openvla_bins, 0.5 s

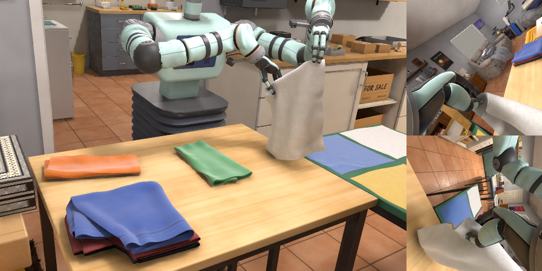R 225 -139 1221, 21 97 -9, 85 -14 51, 1, tips 14 35 103, 18 48 105, 4 49 105. L 311 -210 1071, -11 99 0, 10 1 99, 1, tips 14 -34 103, 18 -47 105, 4 -47 105. Base. Camera 1311, 6 -93 -37

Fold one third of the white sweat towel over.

105 99 132 147 128 138 0 128 128 128 128 128 128 128 128 128 112 126 124 130 165 142 0 128 128 128 128 128 128 128 128 128 128 128 128
